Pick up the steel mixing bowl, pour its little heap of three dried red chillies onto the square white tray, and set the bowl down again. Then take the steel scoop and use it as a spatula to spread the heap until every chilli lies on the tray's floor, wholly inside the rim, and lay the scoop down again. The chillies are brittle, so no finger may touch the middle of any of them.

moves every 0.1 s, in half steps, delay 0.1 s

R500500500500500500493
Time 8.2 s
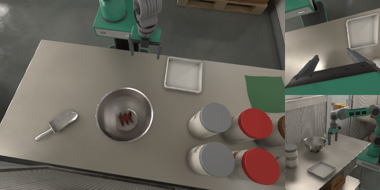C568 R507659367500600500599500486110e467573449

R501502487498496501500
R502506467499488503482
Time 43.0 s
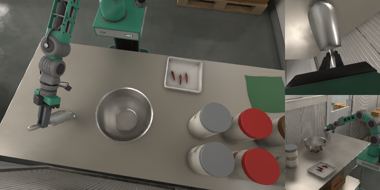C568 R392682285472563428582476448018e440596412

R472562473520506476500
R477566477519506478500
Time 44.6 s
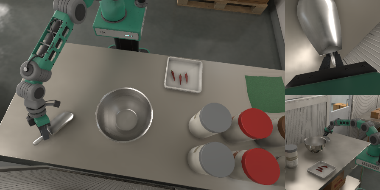C568 R386704279488584446570469436018e429621397

hold
hold
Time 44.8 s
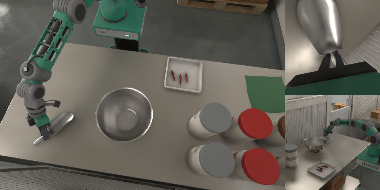C568 R386704279488583446570469436029e429622397

hold
hold
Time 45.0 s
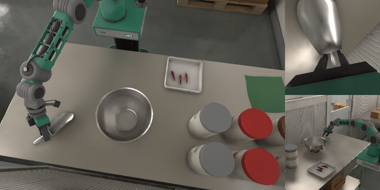C568 R386704279488583446570469436046e429622397

R501496502500500500504
R502478511
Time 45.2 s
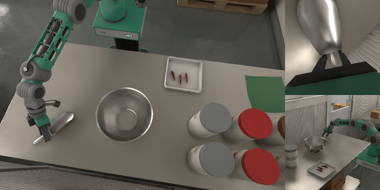C568 R386704279488583446570469436050e429621398

R504458519500500500525
R506432527
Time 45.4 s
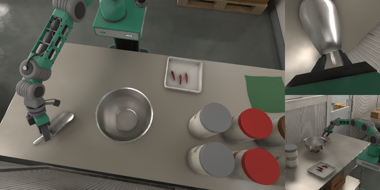C568 R386700280488583446570469436059e429617399

R508424533503500501539
R508418536
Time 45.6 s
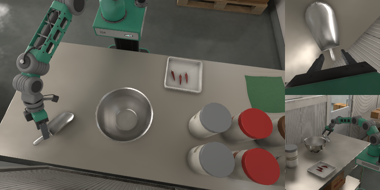C568 R387692284488583446571469436077e430610402

R508422536502500499533
R506436530
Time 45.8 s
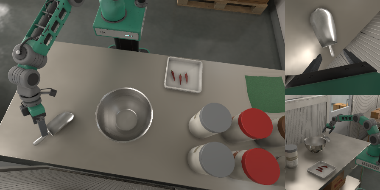C568 R388684287487583446571469436095e432603406

R506452523
R503476512
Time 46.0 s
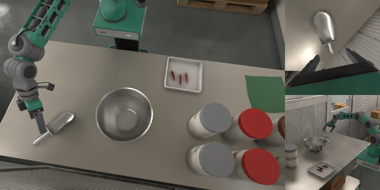C568 R388679290488583446571469436110e433599409

R501490504
hold
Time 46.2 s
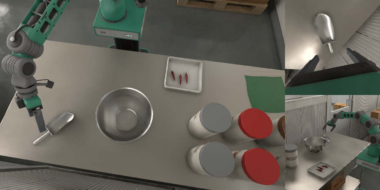C568 R388678290488584447570469436110e433598409

hold
hold
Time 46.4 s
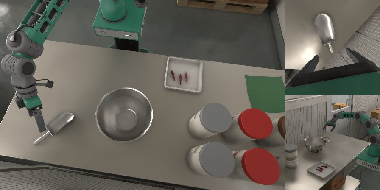C568 R388678290488584447570469436110e433598409

hold
hold
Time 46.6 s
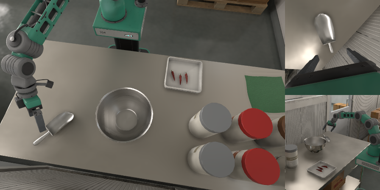C568 R388678290488584447570469436110e433598409

hold
hold
